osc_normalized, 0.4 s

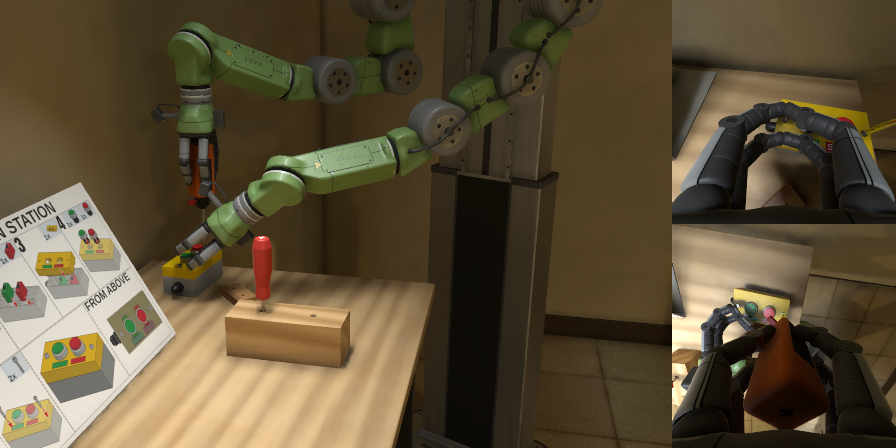R 479 -361 209, -1 -1 -100, -85 -52 1, 17, tips 20 -15 144, 18 18 145, -18 18 145, -18 -18 145. L 574 -317 79, 37 -69 -62, -89 -46 -1, 0, tips 19 5 140, 18 -3 142, -18 -4 139, -18 4 138. Base. Camera 1483 693 579, -77 -56 -31, -58 81 0

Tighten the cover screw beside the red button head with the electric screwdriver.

[0.000, 0.000, 0.000, 0.000, 0.000, 0.000, 0.97, 0.000, 0.000, 0.000, 0.000, 0.000, 0.000, 0.000, 0.000, 0.000, 0.000, 0.000, 0.000, 0.000, 0.000, 0.000, 0.000, 0.000, 0.000, 1.00, 0.001, 0.143, 0.118, 0.000, -0.174, 0.202, 0.000, -0.156, 0.190, 0.000, 0.156, 0.190, 0.000, 0.000, 0.000]
